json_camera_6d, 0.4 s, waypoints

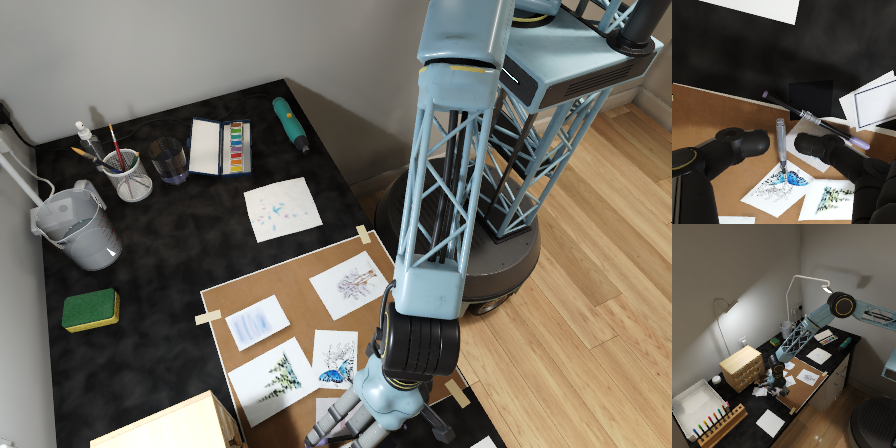R 80 313 749, -7 63 77, -80 42 -42, 24, tips 0 -26 158, 30 124 158, 0 21 160, -30 124 158. Camera 835, 0 -58 -81
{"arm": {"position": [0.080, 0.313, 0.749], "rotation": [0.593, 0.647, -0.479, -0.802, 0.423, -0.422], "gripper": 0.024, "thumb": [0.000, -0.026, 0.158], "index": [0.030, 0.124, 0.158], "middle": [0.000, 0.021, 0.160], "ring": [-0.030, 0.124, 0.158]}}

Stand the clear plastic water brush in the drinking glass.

{"arm": {"position": [0.077, 0.334, 0.781], "rotation": [0.593, 0.653, -0.471, -0.802, 0.423, -0.422], "gripper": 0.024, "thumb": [0.000, -0.024, 0.157], "index": [0.030, 0.125, 0.157], "middle": [0.000, 0.023, 0.160], "ring": [-0.030, 0.125, 0.156]}}
